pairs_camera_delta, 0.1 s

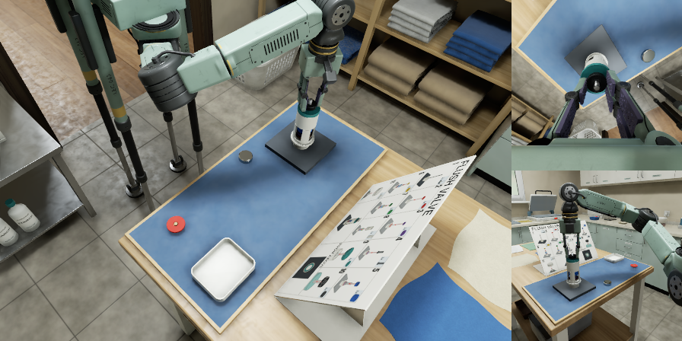R 140 -180 906, -5 60 80, -98 11 -14, 31. Base. Camera 804, 5 -60 -80

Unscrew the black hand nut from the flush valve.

position x=+1 y=+0 z=+0 rotation rx=+1.3 ry=-17.1 rz=-22.7 grip=-31 | base forward=+0 left=+0 turn_left=+0.0
